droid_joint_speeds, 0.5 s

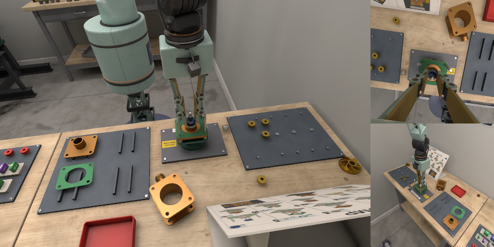R joints 68 40 118 0 22 22, 277 -620 126, 0 0 -100, -100 1 0, 26. Torso joints 243. Camera 234 -1087 563, 4 70 -71, 99 -12 -7

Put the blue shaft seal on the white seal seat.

[0.00, 0.02, 0.00, 0.00, -0.02, 0.00, 0.91, -0.001]
